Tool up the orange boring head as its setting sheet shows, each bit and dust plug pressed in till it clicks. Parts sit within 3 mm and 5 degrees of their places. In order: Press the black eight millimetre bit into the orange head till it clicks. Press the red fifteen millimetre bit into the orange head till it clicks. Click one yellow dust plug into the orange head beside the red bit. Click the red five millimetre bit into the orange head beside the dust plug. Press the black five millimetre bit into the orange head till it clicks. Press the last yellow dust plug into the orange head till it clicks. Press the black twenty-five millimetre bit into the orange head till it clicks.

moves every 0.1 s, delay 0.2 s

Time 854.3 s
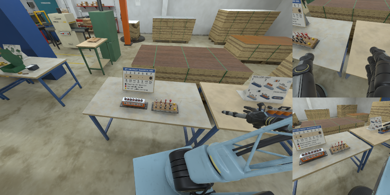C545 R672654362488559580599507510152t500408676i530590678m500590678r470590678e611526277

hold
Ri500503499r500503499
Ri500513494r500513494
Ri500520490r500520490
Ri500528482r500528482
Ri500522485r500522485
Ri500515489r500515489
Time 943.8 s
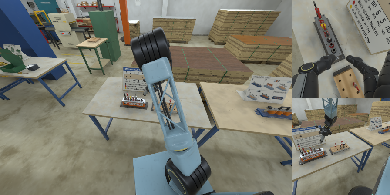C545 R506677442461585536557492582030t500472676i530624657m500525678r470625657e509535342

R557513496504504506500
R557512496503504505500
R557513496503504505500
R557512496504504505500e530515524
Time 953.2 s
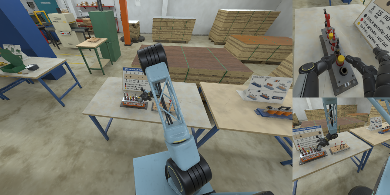C545 R481695443437565542552495585027t500473675i530597674m500523678r470599674e507551358

R527484493499502499500i500516490r500519488
R543489490499503499500i500515489r500514490
R553495488499503499500r500509493e520491499
R556500486499504499500i500509494r500506495e520495502
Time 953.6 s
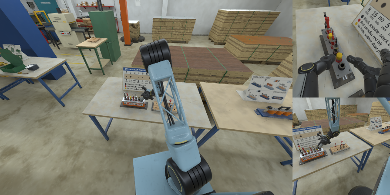C545 R491690441439566544554495584032t500471676i530615664m500527678r470619662e512545355

R557501486499504499500e521496502
R557500486499504499500e523497503
R558500487499503499500i500501499e523497503
R556500486498503499500e523498504
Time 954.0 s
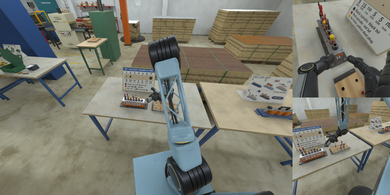C545 R514689435442567547559495581033t500471676i530624657m500527678r470624657e521543356

R557501487498504498500
R557500486499504498500
R557500486499504499500
R556500486499504499500
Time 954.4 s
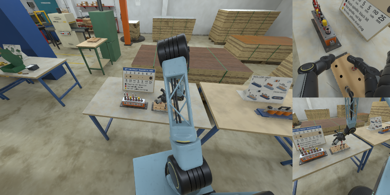C545 R540689429447569549563495577033t500471676i530625657m500527678r470625657e530542357

R557501487499504498500
R553505487499503498500e522507509
R548512489499503499500e520513514
R533518492499502499500
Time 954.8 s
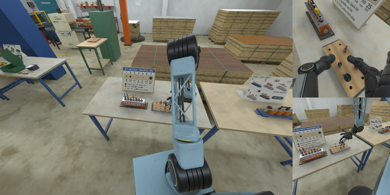C545 R560690424450570551567494574033t500471676i530625657m500527678r470625657e541543359

R517519496
R504513499
R500507500
hold
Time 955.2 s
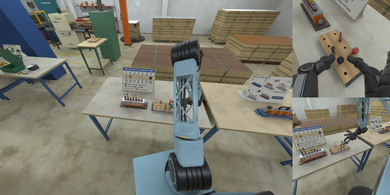C545 R569697422451571551568494573033t500471676i530625657m500527678r470625657e546549365

hold
hold
R499508500
R499518500
R499531500
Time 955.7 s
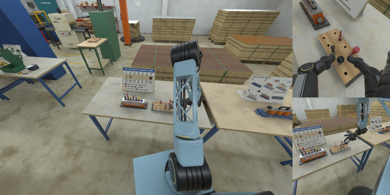C545 R569697422452571551568494573033t500471676i530625657m500527678r470625657e546550366

R499538500t500501500m500499500
R500535500t500505500m500496500
R501525500e502523516
R500513500500501500500m500496500
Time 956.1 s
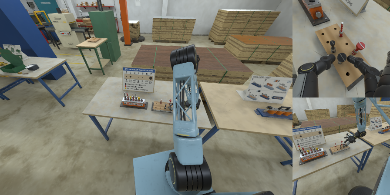C545 R568710422451571550568495573033t500471676i530625657m500527678r470625657e548560374

Rt500504500m500496500
Rt500504500m500496500
Rt500504500m500496500
Rt500504500m500496500
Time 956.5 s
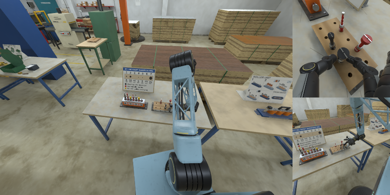C545 R568715422452571551569495573023t500476676i530625657m500522678r470625657e548564376

Rt500504500m500496500
Rt500501500m500499500
Rt500508497i500496503m500486495r500497503
Rt500517492i500493506m500473487r500493506
Rt500523489i500493506m500465481r500493506
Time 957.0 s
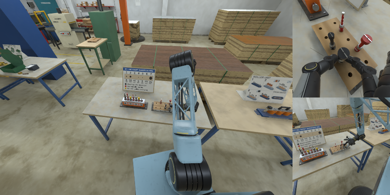C545 R568715422452571551569495573016t500480676i530624657m500519678r470624657e548564376

Ri500492506r500492506
R500496500t500523490i500492506m500466482r500492506
R500489500i500492506r500492506
R500477500i500492505r500492505
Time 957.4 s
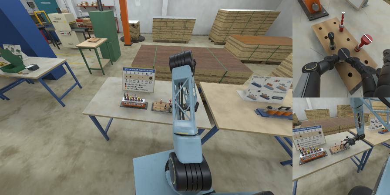C545 R568714422452571551569495573013t500481675i530614666m500517677r470614666e548563375

R500464500i500492505r500492505
R496453501500499500500i500492505r500493505
R490449503i500492505r500492505
R477454506500497500500i500492504r500495503e480465468
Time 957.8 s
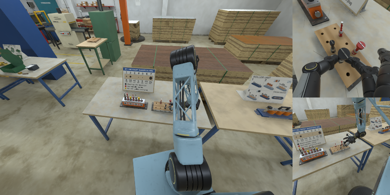C545 R567699422452571551568494573013t500482675i530604672m500517677r470606671e546553368

R464465509500496500500i500494503r500501499
R453478512500495500500i500495502m500465482r500501499
R448489513500495501500i500496502r500499500
R447495514500495501500
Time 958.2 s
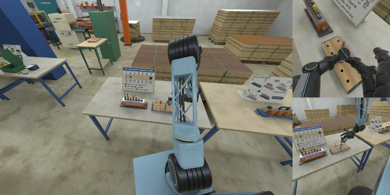C545 R555687425450571549565494576012t500482675i530598675m500517677r470603673e538541356

R446499514500495500500r500497502
R446498514500495500500r500496502e474500495
R446498513500495500500e474501496
R446498513500495500500r500499500e476501496
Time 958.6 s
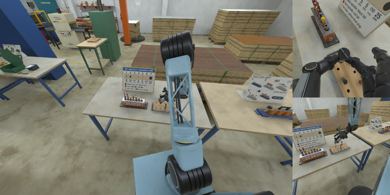C545 R533686431446571545560495580012t500482675i530595677m500517677r470600675e528539354

R446499513501495500500r500499500e478502496
R446499513501495500500e479503497
R447498514500495500500r500497501e479504497
R448498513500495500500
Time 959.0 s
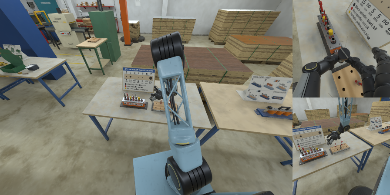C545 R511685436443571541554495584012t500482675i530595677m500517677r470597675e519540352

R452500512500495500500
R462503509501496501500
R479509505
R493510502
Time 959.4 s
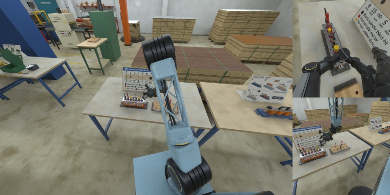C545 R492686441440571536547495588012t500482675i530594677m500517677r470595676e511542352

R499506500500500500500
hold
hold
hold
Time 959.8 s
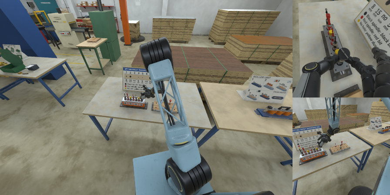C545 R490688442440571536547495588012t500482675i530594677m500517677r470595676e510544354

R500502500
R499504500
R499506500
R500506500
R500507500
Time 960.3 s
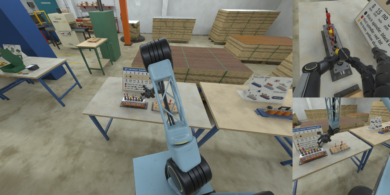C545 R489690442440571536547495588012t500482675i530594677m500517677r470595676e510545355

R500507500
hold
hold
hold
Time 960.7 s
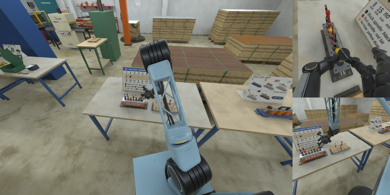C545 R489692442440571536547495588012t500482675i530594677m500517677r470595676e510547356

R501505500
R501509500
R500512500
R500512500
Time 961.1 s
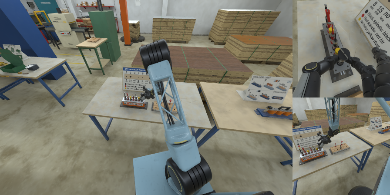C545 R489693442440571537547495588012t500482675i530594677m500517677r470595676e509548357

R501512499
R500512500
R501509499
hold
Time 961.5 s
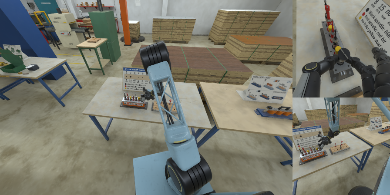C545 R489696442439571537547495588012t500482675i530594677m500517677r470595676e509549359

hold
R501505499t500511496m500481493e495503500
R501501500t500500501m500499500
R501500500t500499500m500501500
hold
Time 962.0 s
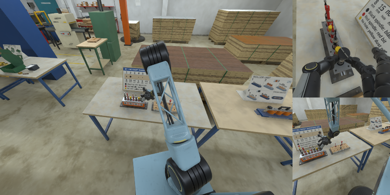C545 R489695442440571537547495588013t500482675i530594677m500518677r470595676e508549358

Rt500500499
R500501500t500500499m500500499
Rt500496500i500502499m500504500r500502499
Rt500491500i500516492m500508500r500515492
R500496500t500489500i500522487m500508500r500520489
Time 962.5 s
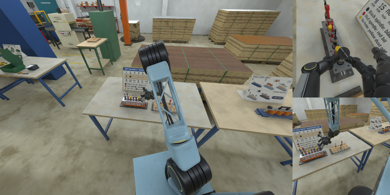C545 R489695442440571536547495588018t500479675i530595677m500520677r470595676e508549358

R500488500t500493501i500522486m500505501r500522486
R500474500t500497501i500515488r500516489
R500459500i500510492r500511491
R505449497500500501500t500496500i500506495m500504500
